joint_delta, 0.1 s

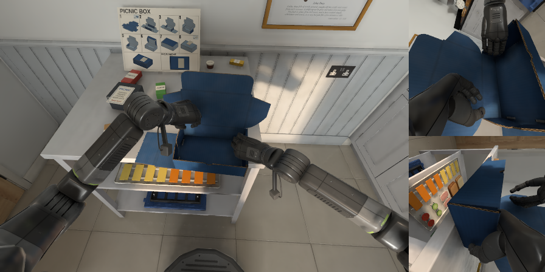R joints 26 43 -53 108 24 -31 -40, 491 -124 897, 78 -9 -62, 11 99 0, 16, tips 16 32 124, 21 63 126, 4 63 125, -13 63 121, -27 65 109. L joints 34 25 -36 108 38 -70 -29, 506 80 984, 43 10 -89, -39 91 -9, 14, tips 15 -32 124, 21 -61 126, 4 -61 125, -12 -62 121, -28 -64 109. Torso joints 388. Base. Head 3 51. Camera 68 3 1474, 63 3 -78, 5 -100 0

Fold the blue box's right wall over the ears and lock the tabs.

R498502501502499502500499t500500500i500501500m500500500r500499500l500500500 Lt500500500i500500500m500500500r500500500l500501500 B500500500
